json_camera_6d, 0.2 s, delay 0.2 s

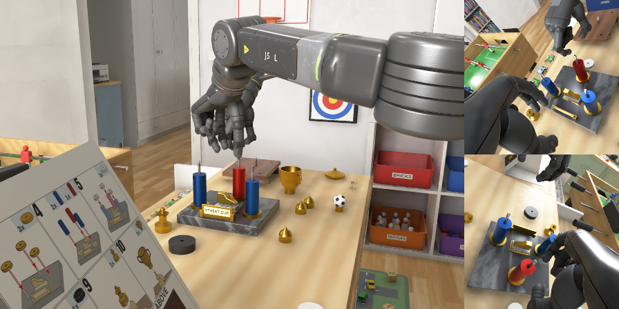R 21 -15 1000, 9 98 18, -64 19 -75, 22, tips 16 22 106, 16 75 114, 6 43 73, -10 40 65, -21 39 58. L -7 -14 790, 12 94 32, 53 21 -82, 44, tips 15 -17 124, 24 -77 125, 6 -76 126, -10 -40 66, -22 -39 59. Base. Camera 1125, 0 -97 -25
{"right": {"position": [0.021, -0.015, 1.000], "rotation": [0.767, 0.052, -0.640, -0.636, 0.195, -0.746], "gripper": 0.022, "thumb": [0.016, 0.022, 0.106], "index": [0.016, 0.075, 0.114], "middle": [0.006, 0.043, 0.073], "ring": [-0.010, 0.040, 0.065], "little": [-0.021, 0.039, 0.058]}, "left": {"position": [-0.007, -0.014, 0.790], "rotation": [0.839, -0.266, 0.474, 0.531, 0.215, -0.819], "gripper": 0.044, "thumb": [0.015, -0.017, 0.124], "index": [0.024, -0.077, 0.125], "middle": [0.006, -0.076, 0.126], "ring": [-0.010, -0.040, 0.066], "little": [-0.022, -0.039, 0.059]}, "base": [0.000, 0.000, 0.000]}

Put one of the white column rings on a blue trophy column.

{"right": {"position": [0.022, 0.001, 1.018], "rotation": [0.549, 0.023, -0.835, -0.829, 0.144, -0.541], "gripper": 0.028, "thumb": [0.016, 0.017, 0.106], "index": [0.016, 0.076, 0.108], "middle": [0.006, 0.043, 0.074], "ring": [-0.010, 0.040, 0.066], "little": [-0.021, 0.039, 0.059]}, "left": {"position": [-0.007, -0.014, 0.790], "rotation": [0.839, -0.266, 0.474, 0.531, 0.215, -0.819], "gripper": 0.045, "thumb": [0.015, -0.017, 0.124], "index": [0.024, -0.076, 0.125], "middle": [0.006, -0.076, 0.126], "ring": [-0.010, -0.040, 0.066], "little": [-0.022, -0.040, 0.060]}, "base": [0.000, 0.000, 0.000]}
